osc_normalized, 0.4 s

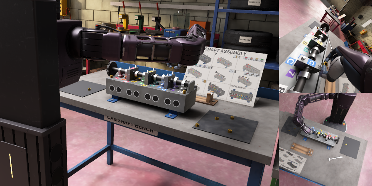R 503 -322 182, -1 0 -100, 36 93 0, 4, tips 15 26 90, 15 49 91, 5 38 53, -9 35 47, -18 35 43. Base. Camera -676 -611 445, 89 34 -31, 37 -93 5

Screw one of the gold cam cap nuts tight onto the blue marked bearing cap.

[0.002, 0.002, -0.017, 0.002, -0.005, 0.006, 1.00, 0.000, 0.000, 0.000, 0.000, 0.000, 0.000, 0.000, 0.000, 0.000, 0.000, 0.000, 0.000, 0.000, 0.000, 0.000, 0.000, 0.000, 0.000]
